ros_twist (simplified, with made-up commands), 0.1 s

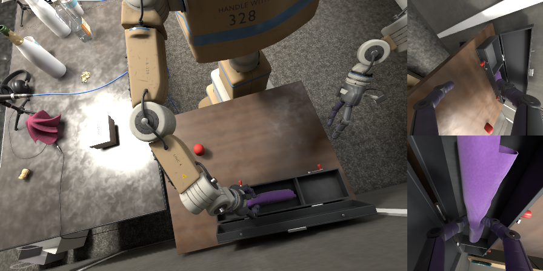R 542 -201 33, 20 48 -86, -98 17 -14, 19, tips 0 -19 146, 0 17 146. L 422 123 107, 52 -46 -72, 56 -46 69, 80, tips 0 48 146, 0 -48 147. Base. Camera 526 -271 797, -34 -1 -94, 35 93 -14

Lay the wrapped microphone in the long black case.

right_twist: {linear: {x: 0.000, y: 0.000, z: 0.000}, angular: {x: 0.00, y: 0.00, z: 0.00}}
right_gripper: {position: 0.026}
right_thumb: {thumb_x: 0.000, thumb_y: -0.009, thumb_z: 0.002}
right_index: {index_x: 0.000, index_y: 0.013, index_z: 0.002}
left_twist: {linear: {x: 0.000, y: 0.000, z: 0.000}, angular: {x: 0.00, y: 0.00, z: 0.00}}
left_gripper: {position: 0.080}
left_thumb: {thumb_x: 0.000, thumb_y: 0.000, thumb_z: 0.000}
left_index: {index_x: 0.000, index_y: 0.000, index_z: 0.000}
cmd_vel: {linear: {x: 0.000, y: 0.000}, angular: {z: 0.00}}
